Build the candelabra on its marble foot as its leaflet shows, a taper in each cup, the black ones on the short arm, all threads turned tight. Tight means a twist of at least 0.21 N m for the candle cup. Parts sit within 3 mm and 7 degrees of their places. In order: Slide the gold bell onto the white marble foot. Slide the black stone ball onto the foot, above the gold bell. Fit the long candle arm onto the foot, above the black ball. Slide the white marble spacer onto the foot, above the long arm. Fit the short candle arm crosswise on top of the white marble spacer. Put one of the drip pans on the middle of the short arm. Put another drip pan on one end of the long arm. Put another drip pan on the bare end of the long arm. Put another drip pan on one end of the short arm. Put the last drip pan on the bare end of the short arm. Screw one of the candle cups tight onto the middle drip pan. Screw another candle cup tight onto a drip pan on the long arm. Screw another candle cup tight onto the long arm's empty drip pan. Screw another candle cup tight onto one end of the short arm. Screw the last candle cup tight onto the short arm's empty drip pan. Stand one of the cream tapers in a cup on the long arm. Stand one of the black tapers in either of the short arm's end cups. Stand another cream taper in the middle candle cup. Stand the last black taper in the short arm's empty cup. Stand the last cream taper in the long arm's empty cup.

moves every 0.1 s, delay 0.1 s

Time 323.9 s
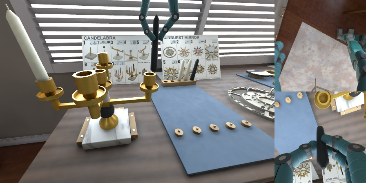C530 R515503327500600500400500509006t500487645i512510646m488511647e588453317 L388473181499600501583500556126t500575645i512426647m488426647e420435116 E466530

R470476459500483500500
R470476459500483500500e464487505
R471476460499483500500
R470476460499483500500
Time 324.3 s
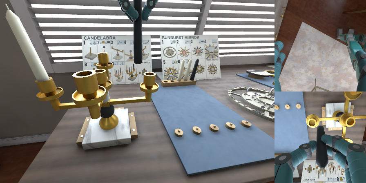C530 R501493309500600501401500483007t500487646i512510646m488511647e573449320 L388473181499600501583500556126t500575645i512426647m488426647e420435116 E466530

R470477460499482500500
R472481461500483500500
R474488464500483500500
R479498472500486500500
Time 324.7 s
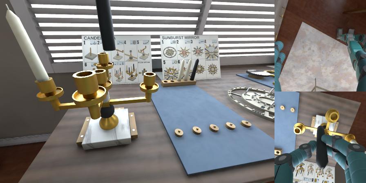C530 R488483292500600501409500458007t500487646i512510646m488511647e554443319 L388473181499600501583500556126t500575645i512426647m488426647e420435116 E466530

R488508484499490500500
R495510493499494501500
R499506498
hold
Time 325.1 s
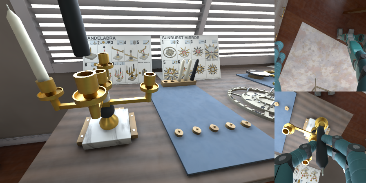C530 R482485284500600500417500444007t500487646i512510646m488511647e545444319 L388473181499600501583500556126t500575645i512426647m488426647e420435116 E466530

hold
hold
R500502500
R500504498501500500500
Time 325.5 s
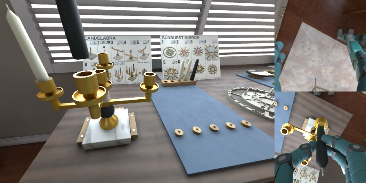C530 R482485284500600500417500444007t500487646i512510646m488511647e545444319 L388473181499600501583500556126t500575645i512426647m488426647e420435116 E466530

R500505497
R501504498500500501500e502498500
R501505499500500501500
R501505499
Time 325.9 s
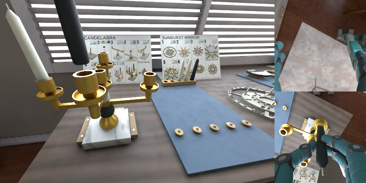C530 R482487283499600501417499444007t500487646i512510646m488511647e545444319 L388473181499600501583500556126t500575645i512426647m488426647e420435116 E466530

R500506499
R500508500
R500508500
R500508500
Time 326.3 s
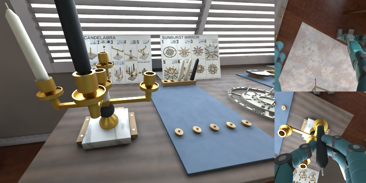C530 R482490282499600501417500444007t500487646i512510646m488511647e546445319 L388473181499600501583500556126t500575645i512426647m488426647e420435116 E466530

R500510500
R500512500
R500512500
R500510500
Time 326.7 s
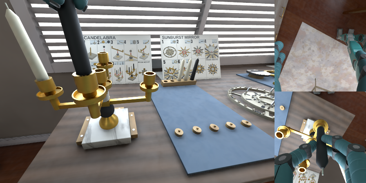C530 R482494283499600501417500444007t500487646i512510646m488511647e546448320 L388473181499600501583500556126t500575645i512426647m488426647e420435116 E466530

R500505500
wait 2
Rt500506498i500496499m500494498
Rt500501500i500499500m500499500
R500501500t500498500i500501500m500502500
Rt500497500i500503500m500503500
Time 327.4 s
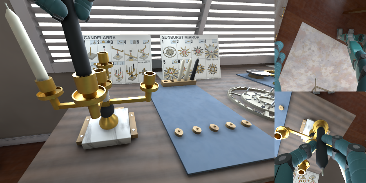C530 R482496282499600501417499444008t500486646i512511647m488512648e546449320 L388473181499600501583500556126t500575645i512426647m488426647e420435116 E466530

Rt500496500i500504500m500504500
Rt500492500i500509500m500509500
Ri500509499m500508499
Rt500496499i500507500m500505499
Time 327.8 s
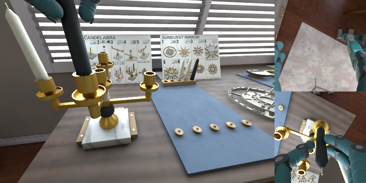C530 R482496282499600501417499444020t500480646i512517647m488518648e546449320 L388473181499600501583500556126t500575645i512426647m488426647e420435116 E466530

hold
hold
R500499500
R500497500
R500493500
